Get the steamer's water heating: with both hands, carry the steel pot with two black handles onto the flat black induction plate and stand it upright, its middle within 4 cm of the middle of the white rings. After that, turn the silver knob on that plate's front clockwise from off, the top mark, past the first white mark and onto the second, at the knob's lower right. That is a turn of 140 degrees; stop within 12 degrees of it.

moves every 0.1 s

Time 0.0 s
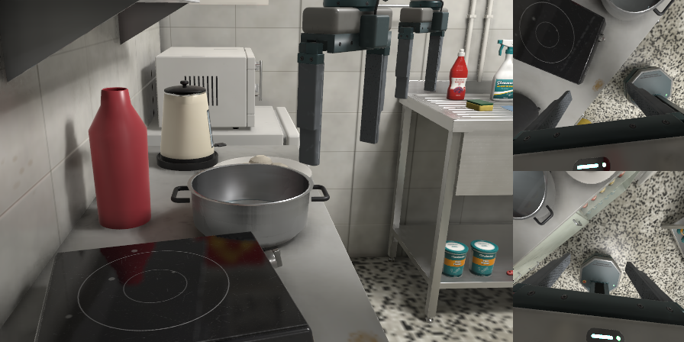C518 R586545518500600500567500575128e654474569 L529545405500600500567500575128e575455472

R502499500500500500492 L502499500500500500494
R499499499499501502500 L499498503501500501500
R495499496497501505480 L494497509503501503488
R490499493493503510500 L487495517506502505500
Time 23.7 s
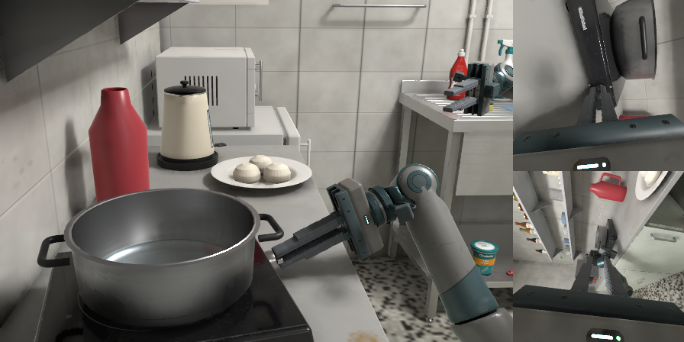C518 R612552540427510433508599507028e741570603 L510601436411538474459409507010e605633403

L500499499443526483500e465472454
L500500499449523485500e480483475
L500500499462517488500e493494493
L499500499478510493500
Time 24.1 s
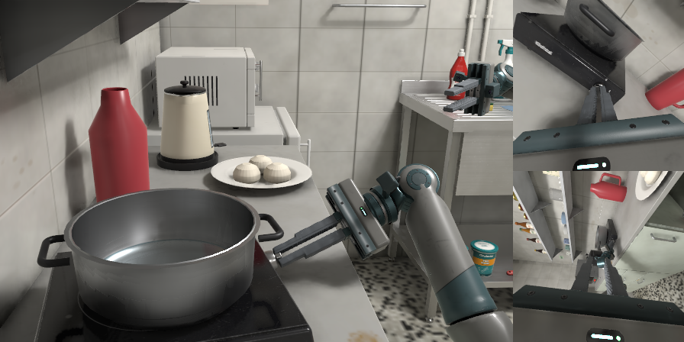C518 R613552540427510433508599507028e741570603 L510601436411538475455437563010e598626391

L499500499491504496500
hold
hold
hold
L499500498501500499519
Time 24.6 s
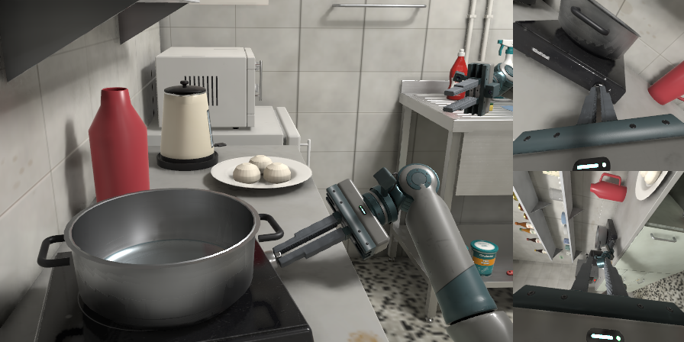C518 R612552540427510433508599507028e741570603 L510601436411538475456440567009e598626391

hold
hold
hold
L505497501e503504509
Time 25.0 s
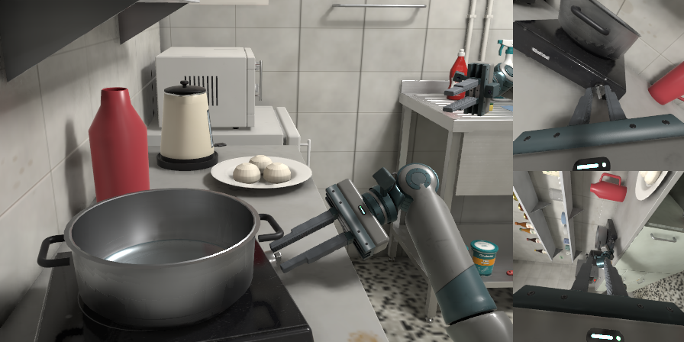C518 R612552540427510433508599507028e741570603 L509601436411539475455440567028e598626391

L514493503e509509520
L525484507e514514534
L534473509e515515547
L534468509e514513554
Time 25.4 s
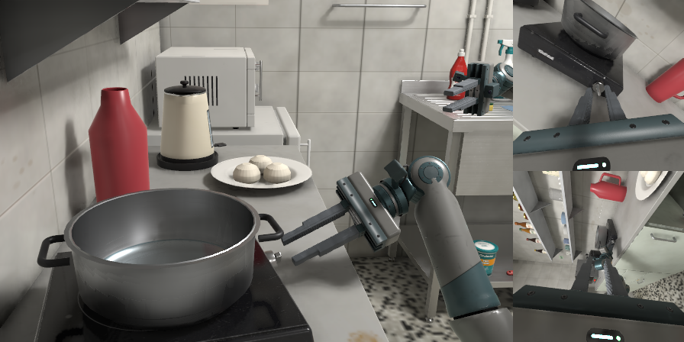C518 R612552540427510433508599507028e741570603 L516597437411539475455440566028e601630400

L529470507e511509553
L519478504e508505541
L510487501
hold
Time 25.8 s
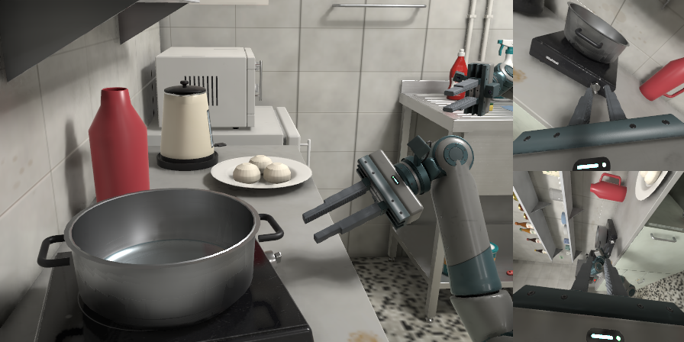C518 R612552540427510433508599507028e741570603 L524588440411539475455440566028e604632414

hold
hold
hold
hold
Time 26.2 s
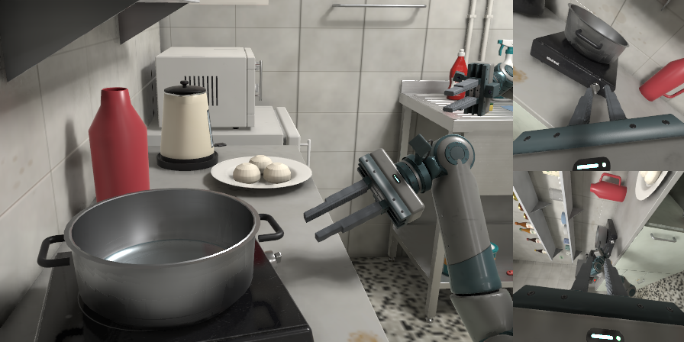C518 R612552540427510433508599507028e741570603 L524588440411539475455440566028e604632414

hold
hold
hold
hold
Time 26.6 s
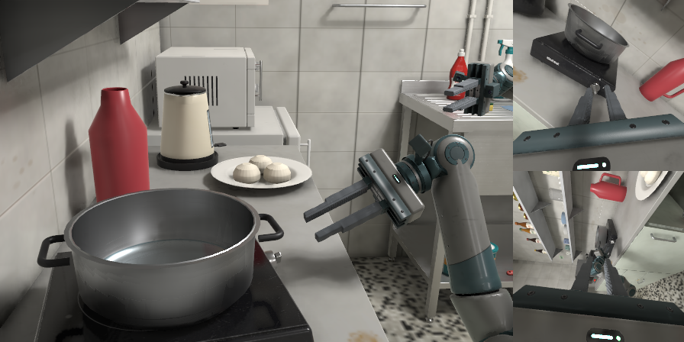C518 R612552540427510433508599507028e741570603 L524588440411539475455440566028e604632414

done
